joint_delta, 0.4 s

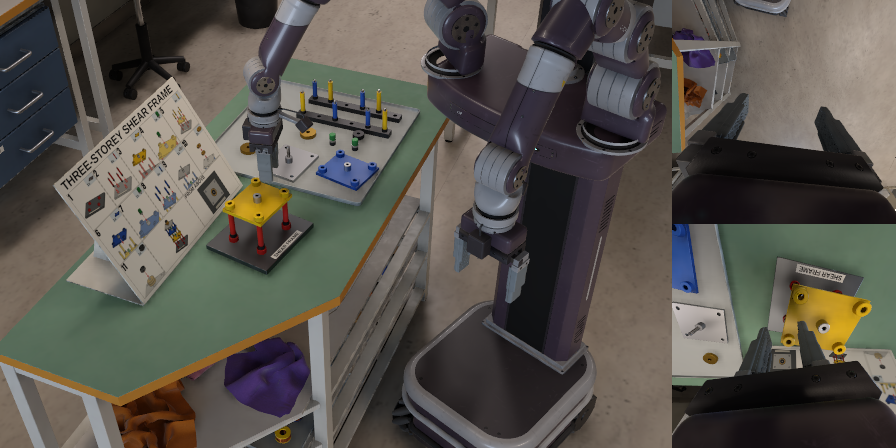R joints 29 26 48 75 0 31 26, 418 -383 929, 1 0 -100, 82 57 1, 38. L joints 4 28 13 101 0 38 -4, 461 214 1035, 0 0 -100, 0 100 0, 94. Torso joints 791. Base. Camera 1354 778 2031, -53 -55 -65, -70 71 -2

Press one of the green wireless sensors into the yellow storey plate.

R627431566599495408396500 L500501500499499500501500 B500500500
